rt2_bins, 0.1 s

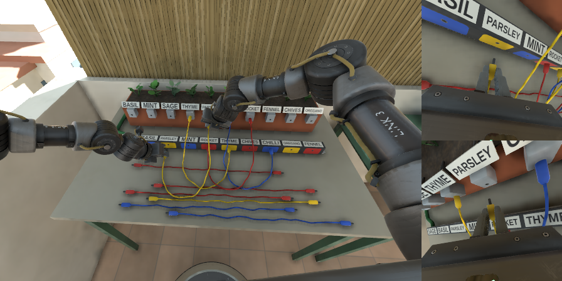R 694 -57 114, 52 23 -82, -14 -93 -34, 14. L 607 150 38, 44 -37 -82, -14 -93 34, 13. Base. Camera 128 -8 649, 66 -6 -75, -10 -100 0

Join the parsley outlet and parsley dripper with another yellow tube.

0 130 127 128 128 128 129 254 131 128 128 128 128 128 255 128 128 128
